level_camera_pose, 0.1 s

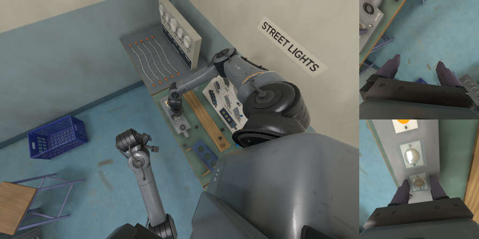R -25 881 358, -1 100 -1, 88 1 48, 51. L -184 669 90, 0 100 0, -42 0 -91, 94. Base. Camera 1725, 0 94 35, 100 0 0
R494720339499600499588501548051 L454667273500600500458500409094 B500500500

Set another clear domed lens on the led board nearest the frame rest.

R494721339499600499588501548066
